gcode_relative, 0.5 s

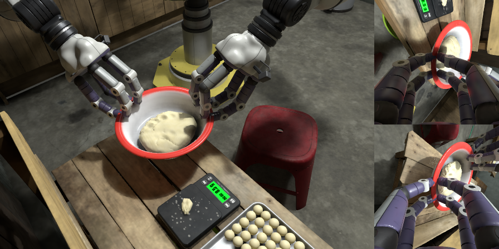R 881 -236 594, 29 58 -76, 35 68 65, 0, tips 30 -13 233, 29 12 231, -29 11 231, -29 -13 232. L 909 -13 593, 24 -61 -76, 18 -74 65, 0, tips 29 12 231, 29 -14 232, -29 -11 230, -29 12 231. Camera 1519 -44 1171, -69 -3 -72, 2 100 -6

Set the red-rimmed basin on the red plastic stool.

T1 G91 G1 X-40.1 Y101.1 Z-0.2 A-0.1 B0.0 C5.8 S0.0
T2 G91 G1 X-62.6 Y102.2 Z-0.3 A0.1 B0.2 C5.9 S0.0
T2 M100 (ring) 0.0 0.1 1.2
